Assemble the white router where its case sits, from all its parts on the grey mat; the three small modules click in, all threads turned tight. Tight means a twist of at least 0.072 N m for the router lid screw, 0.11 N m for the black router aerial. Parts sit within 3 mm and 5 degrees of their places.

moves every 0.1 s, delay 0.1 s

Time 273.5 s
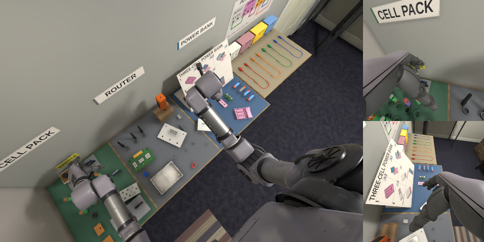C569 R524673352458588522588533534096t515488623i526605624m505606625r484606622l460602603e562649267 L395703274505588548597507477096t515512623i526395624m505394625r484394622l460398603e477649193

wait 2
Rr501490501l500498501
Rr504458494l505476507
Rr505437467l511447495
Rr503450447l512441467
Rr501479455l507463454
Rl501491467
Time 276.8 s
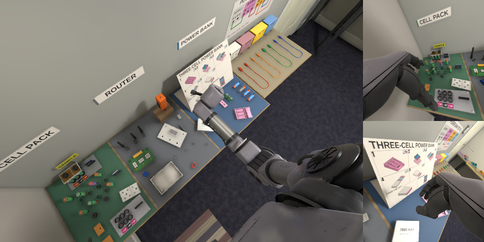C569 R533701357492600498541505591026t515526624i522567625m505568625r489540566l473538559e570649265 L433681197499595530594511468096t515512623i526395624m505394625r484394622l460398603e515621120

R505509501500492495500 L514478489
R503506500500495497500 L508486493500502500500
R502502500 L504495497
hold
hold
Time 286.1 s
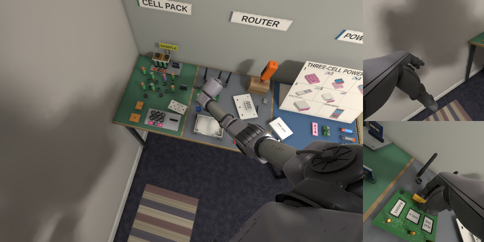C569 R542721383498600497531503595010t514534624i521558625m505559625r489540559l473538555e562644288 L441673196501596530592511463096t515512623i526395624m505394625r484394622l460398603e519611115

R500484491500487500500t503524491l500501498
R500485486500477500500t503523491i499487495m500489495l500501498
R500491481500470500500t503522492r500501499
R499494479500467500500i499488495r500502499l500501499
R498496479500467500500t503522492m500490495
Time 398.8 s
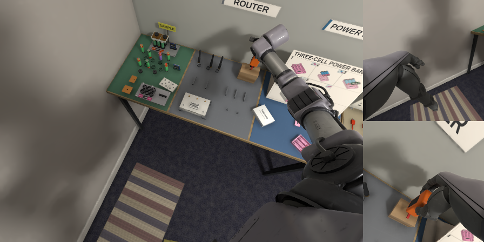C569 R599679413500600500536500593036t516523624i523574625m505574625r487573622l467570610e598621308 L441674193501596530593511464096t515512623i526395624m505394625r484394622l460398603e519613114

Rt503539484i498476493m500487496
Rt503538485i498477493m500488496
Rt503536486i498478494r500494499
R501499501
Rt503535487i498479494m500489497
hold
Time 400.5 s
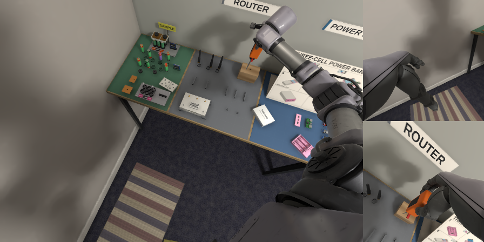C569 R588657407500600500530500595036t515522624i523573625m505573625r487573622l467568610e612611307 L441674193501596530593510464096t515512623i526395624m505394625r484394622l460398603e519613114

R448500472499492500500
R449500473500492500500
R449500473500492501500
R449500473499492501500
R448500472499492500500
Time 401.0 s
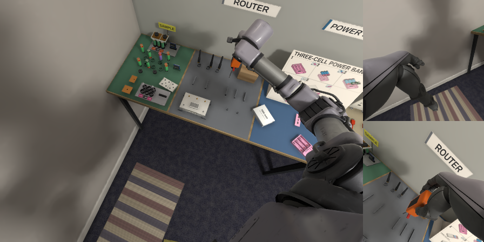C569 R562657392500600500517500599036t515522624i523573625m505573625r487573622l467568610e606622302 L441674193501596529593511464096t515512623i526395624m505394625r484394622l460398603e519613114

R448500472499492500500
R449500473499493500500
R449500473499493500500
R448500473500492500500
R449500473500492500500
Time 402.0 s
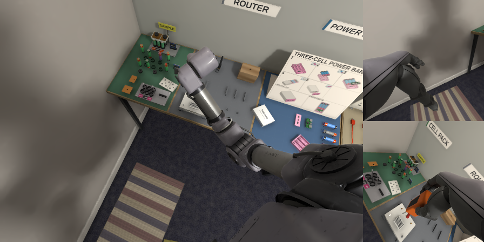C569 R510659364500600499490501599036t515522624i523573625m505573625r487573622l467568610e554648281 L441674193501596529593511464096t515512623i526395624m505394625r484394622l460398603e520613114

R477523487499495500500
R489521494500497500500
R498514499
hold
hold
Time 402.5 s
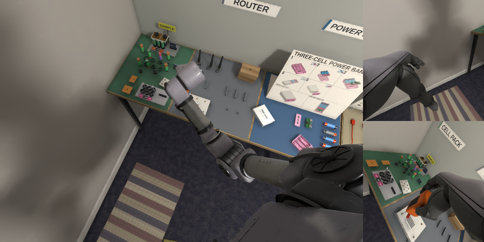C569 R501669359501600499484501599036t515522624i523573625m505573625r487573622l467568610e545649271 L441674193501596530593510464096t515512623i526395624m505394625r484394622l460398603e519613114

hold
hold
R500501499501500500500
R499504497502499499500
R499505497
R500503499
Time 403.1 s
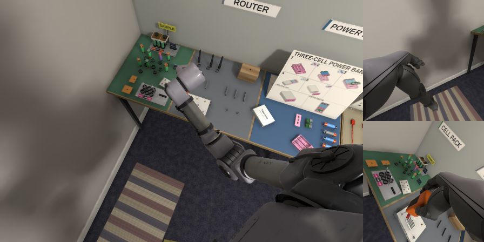C569 R501669359501600500484500599036t515522624i523573625m505573625r487573622l467568610e546649270 L441674193501596530593510464096t515512623i526395624m505394625r484394622l460398603e519613114

R500502501
R500502501
R500502500t502534488i499480495
R500502500
hold
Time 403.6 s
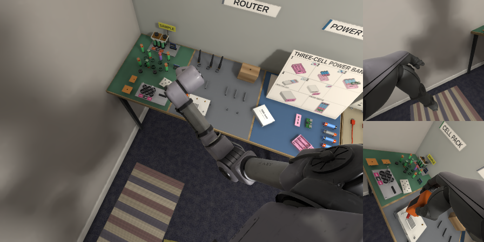C569 R501671358501600500483500599036t515522624i523573625m505573625r487573622l467568610e546650269 L441674193501596530593511464096t515512623i526395624m505394625r484394622l460398603e519613114

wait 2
R500502499
R500504500500501500500
R500505500
R501506499
R501506498
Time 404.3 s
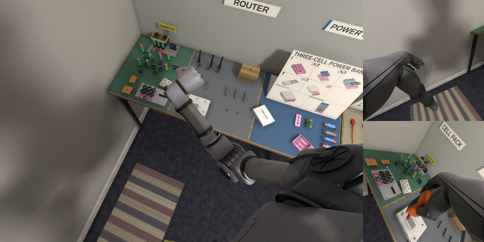C569 R501672359501600501484499599036t514522624i523573625m505573625r487573622l467568610e546650269 L441674193501595530593511464096t515512623i526395624m505394625r484394622l460398603e519613114

R501506498500501499500
hold
R501507498500501500500
Rt504533489
hold
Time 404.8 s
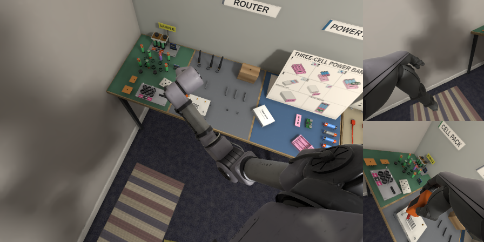C569 R501672359501600501485499599036t514522624i523573625m505573625r487573622l467568610e545650269 L441674194501595530593511464096t515512623i526395624m505394625r484394622l460398603e519613114

R501506498499501500500
hold
R501506499500501499500
R501506498500501499500
R501507498t503534488
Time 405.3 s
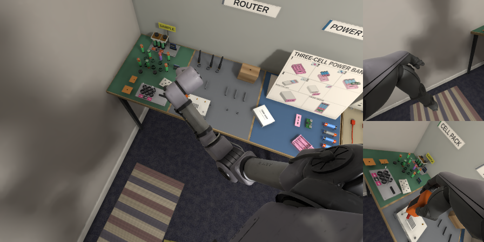C569 R501672359501600501487499599036t515522624i523573625m505573625r487573622l467568610e545650269 L441674193501595530593511464096t515512623i526395624m505394625r484394622l460398603e519613114

R501507498500501500500
hold
Rt504535487i498479494m500488496
R501506498499501500500
hold
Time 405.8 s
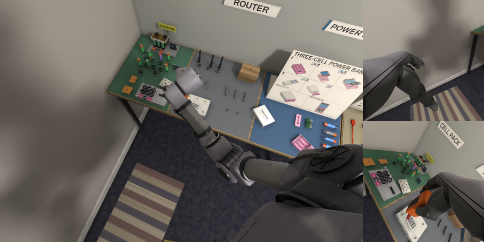C569 R501672359501600501488499599036t515522624i523573625m505573625r487573622l467568610e545650268 L441674193501595530593511464096t515512623i526395624m505394625r484394622l460398603e519613114

R501507499
R501507498500501499500t504537486
hold
hold
hold
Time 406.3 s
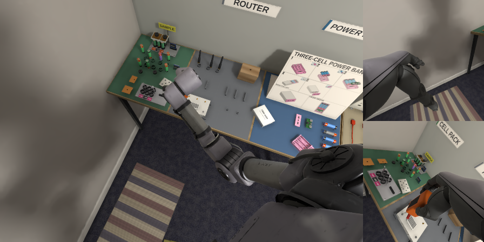C569 R501672359501600501489499599036t515522624i523573625m505573625r487573622l467568610e544650268 L441674193501596530593511464096t515512623i526395624m505394625r484394622l460398603e519613114

R501507499500501500500
hold
R501507498499501500500
hold
hold
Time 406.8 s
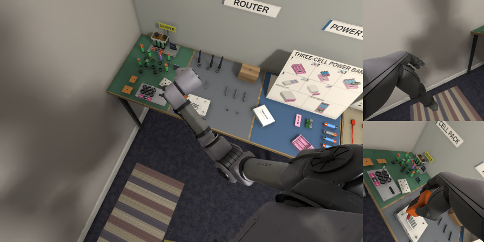C569 R501673359501600501490499600036t515522624i523573625m505573625r487573622l467568610e544650268 L441674193501595530593511464096t515512623i526395624m505394625r484394622l460398603e519613114

R502507498500501499500
hold
R501507498500501500500
R501506498500501500500
hold
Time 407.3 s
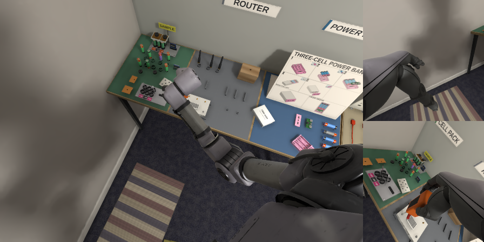C569 R501673359501600501492499600036t514522624i523572625m505573625r487574622l467568610e544650268 L441674193501595530593511464096t515512623i526395624m505394625r484394622l460398603e519613114

hold
R501507498499501500500
R501507498499502500500t508537486
hold
R501506498500502500500t513539486i499483495r500492498
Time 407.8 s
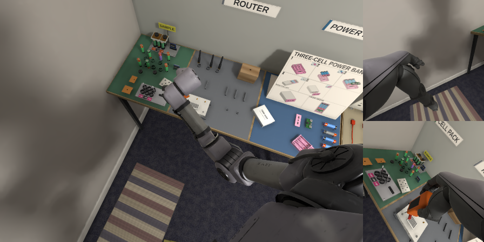C569 R501673359501600501492499600036t508521623i523570625m505573625r487576622l467568610e544650268 L441674193501595530593511464096t515512623i526395624m505394625r484394622l460398603e519613114

Rt515539486i499485496r500492498
Rt518539487i499487497m500489497r500492498
R500499500500500500500
Rt519540486i499486496r500493498
hold
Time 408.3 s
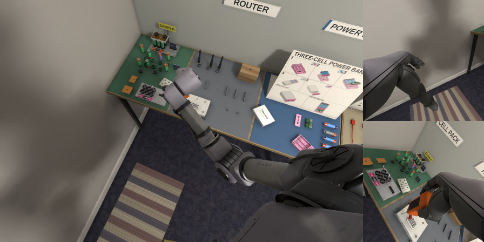C569 R501673358501600501490499600036t508520624i522569625m505573625r487576622l467568610e544650268 L441674193501596530593510464096t515512623i526395624m505394625r484394622l460398603e519613114

hold
Rt518539485r499493499
Rt519537487i499486496r499494499
Rt519536488r499494499
R500500500500499500500i499486496m499489497r499494499
R500500499500493500500r499495499
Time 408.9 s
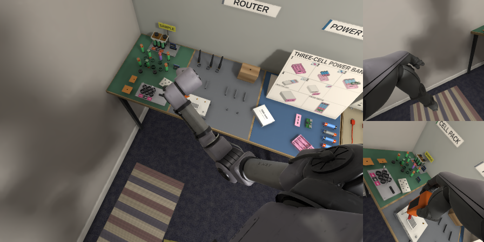C569 R501673358501600501490499599036t511520624i523570625m505573625r487576622l467568610e545650268 L441674193501596530593510464096t515512623i526395624m505394625r484394622l460398603e519613114

R500500499500488500500t517535488r499495499
R499500499500486500500r499495499
R499500498500486500500t512535488i499482496r499495499
R500500498500486500500t509536487i498480495r499496499
R500500498500489500500t506536486i498478494m499489496r499496500
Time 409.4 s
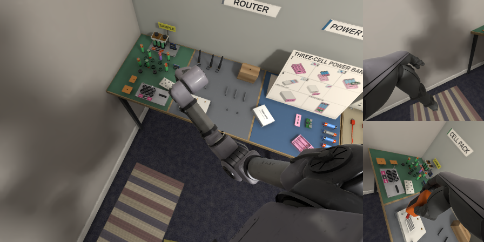C569 R501673358501600501467500595036t520522624i523573625m505573625r487572621l467568610e550650270 L441674193501596530593510464096t515512623i526395624m505394625r484394622l460398603e519613114

Rt504534487r499497500
R500500500500499500500t501533488r499498500
Rt500533488i498478494r499498500
hold
R500499500t499533488r499498500
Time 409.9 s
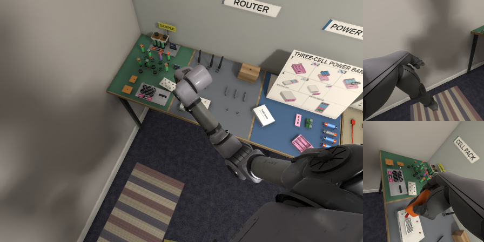C569 R501673358501600501457499590035t523523624i523574626m505572625r487570621l467568610e553651271 L441674193501596530593511464096t515512623i526395624m505394625r484394622l460398603e519613114

R500498500
R500497500
R500496500t499533488m500490497r500496499
hold
hold
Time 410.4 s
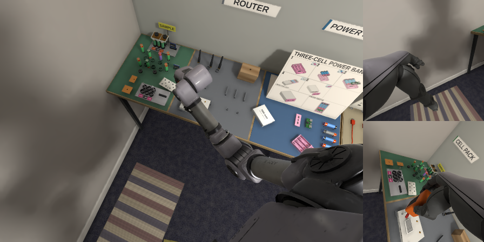C569 R502672357501600501458500591036t520522624i523574626m505572625r487571622l467568610e553650271 L441674193501596530593511464096t515512623i526395624m505394625r484394622l460398603e519613114

hold
R503489500500502500500t500533489i499479495r500496499
R508480498500504500500
R521479493501508500500
R536485487501511500500t500532489i499481495m500490497r500496499
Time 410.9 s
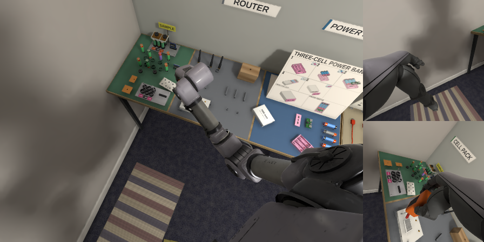C569 R503668357501600501460499592036t518522624i523573626m505572625r487571622l467568610e553650271 L441674193501596530593511464096t515512623i526395624m505394625r484394622l460398603e519613114

R546493483501512499500
R548498483501512499500t500531490i499482495m500491497r500496499
R542503485500511499500
R532506488500509500500t501530490i499483495r500496499
R520509493500506500500r500496499
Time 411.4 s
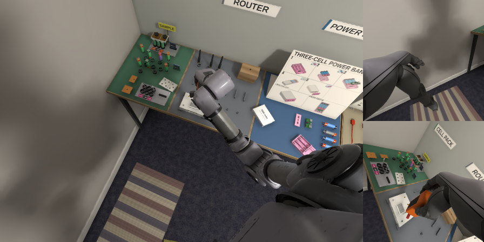C569 R523665350502600503479498598036t515521624i523572625m505573625r487573622l467568610e572652266 L441674193501596530593510464096t515512623i526395624m505394625r484394622l460398603e519613114

R509510497i499483496r500496499
R502507499500501499500t503533489m500490497r500495499
R500502500t503534488i499482495r500495499
hold
hold
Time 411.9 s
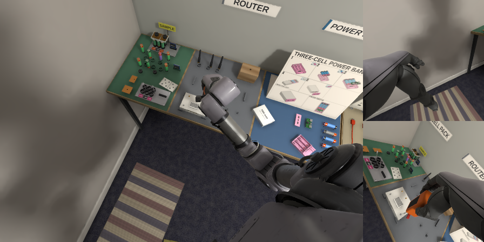C569 R529669348502600503485498599036t515522624i523572625m505573625r487573622l467568610e578652262 L441674193501596530593511464096t515512623i526395624m505394625r484394622l460398603e519613114

R500501501500500501500t503533489i499482495r500495499
R499503501499500501500
R499504500499500501500
R499502500
R500502500
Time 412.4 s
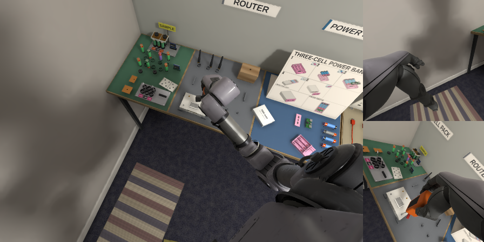C569 R528670348501600502485499599036t515521624i523572625m505573625r487573622l467568610e579651263 L441674193501596530593511464096t515512623i526395624m505394625r484394622l460398603e519613114

R500502501
R500502501
R500502500
hold
hold
R500502500
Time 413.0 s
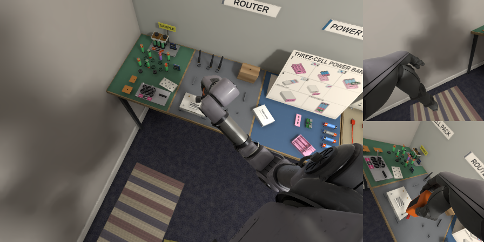C569 R528671348501600502485499599036t515521624i523572625m505573625r487573622l467568610e579651262 L441674193501596530593511464096t515512623i526395624m505394625r484394622l460398603e519613114

R500503500
R500505500
R500505500500501500500
R501506499t504534488r500495499
R501506498500501500500t504535488i499481495m500489497r500495499
Ri499481495r500495499
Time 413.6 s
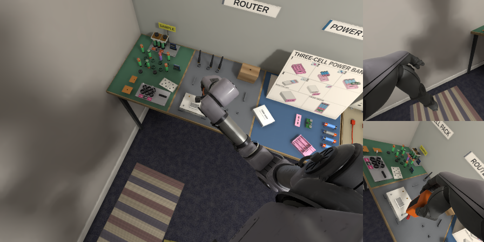C569 R528672348501600502486498599036t515522624i523572625m505573625r487573622l467568610e579652262 L441674193501596530593511464096t515512623i526395624m505394625r484394622l460398603e519613114

R500505499500501500500t504536487i499480495r500495499
R500506499
hold
R501506498500501500500
hold
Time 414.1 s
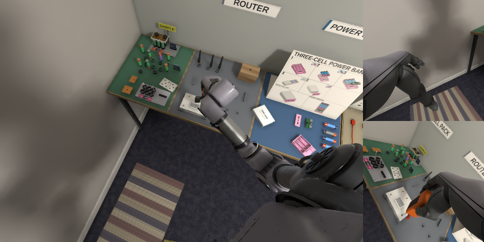C569 R528672348500600502487498599036t515522624i523573625m505573625r487573622l467568610e578652261 L441674193501595530593511464096t515512623i526395624m505394625r484394622l460398603e519613114

R501507498499501500500t504534487m500489496r500495499
hold
R501506499500501499500
R501506498500501499500t504536487i499479494m500488496r500495499
R500506498499501500500t504538486i499478493r500494499
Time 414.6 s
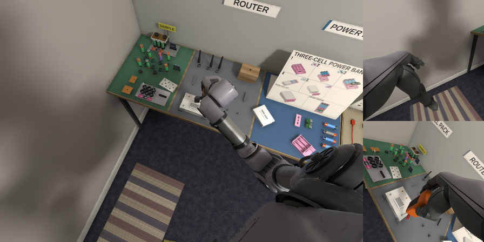C569 R528672348501600502488498599036t515522624i523573625m505573625r487573622l467568610e578652261 L441674193501596530593511464096t515512623i526395624m505394625r484394622l460398603e519613114

R501506498499501500500t504539485m500487496r500494499
Rr500494499
R501507498500501500500
hold
R501506498499501500500
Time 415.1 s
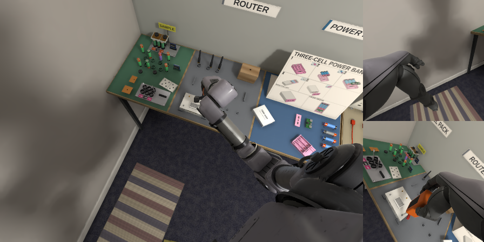C569 R528673348500600502489498599036t515522624i523572625m505573625r487573622l467568610e577652261 L441674193501595530593511464096t515512623i526395624m505394625r484394622l460398603e519613114

hold
R501507498500501499500
R501507498500501499500
R500506498499501500500
R501506498499501500500
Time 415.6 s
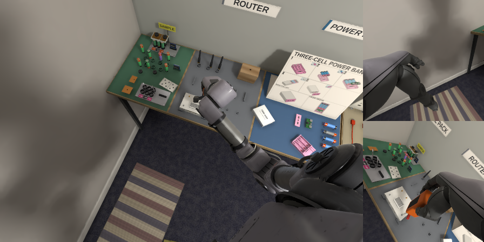C569 R528673348501600502491498600036t515522624i523572625m505573625r487573622l467568610e576652261 L441674193501596530593511464096t515512623i526395624m505394625r484394622l460398603e519613114

hold
R501507498500501500500
hold
R501507498499501500500
R501506498499501500500
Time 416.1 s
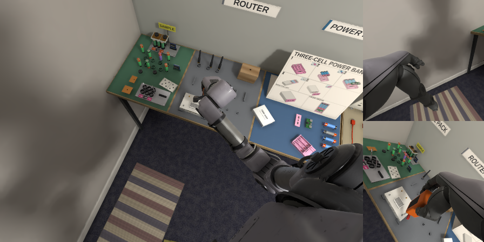C569 R528673348501600502492498600036t515522624i523572625m505573625r487573622l467568610e576652260 L441674193501595530593511464096t515512623i526395624m505394625r484394622l460398603e519613114

hold
R501507498500501500500
hold
R501507498499501499500
Rt507539486i499479494r500493499
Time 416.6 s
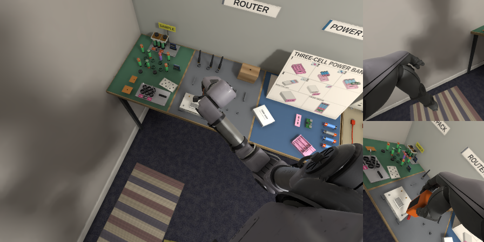C569 R528673348500600502493498600036t511522624i523571625m505573625r487575622l467568610e576652260 L441674193501595530593511464096t515512623i526395624m505394625r484394622l460398603e519613114

R500506498500502500500t512539486i499482495m500487496r500493498
Rt516540486i499485496m500488496r499492498
R500499500500500500500t520539487i500489497m500490497r499493498
Rr499493499
R500500500t520539487i499488497m500489497r499493499
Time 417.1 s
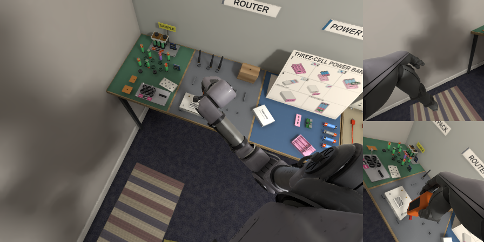C569 R529673348501600502491498600036t506520624i522568625m505573625r487577622l467568610e576652261 L441674193501596530593511464096t515512623i526395624m505394625r484394622l460398603e519613114

Rr499494499
Rt520539486i499487496r499493499
Rt520538486r499494499
Rt521535488i499488497m499489497r499494499
Rt521534489i499489497m499490497r499494499
R499499500500499500500m499490497r498494499
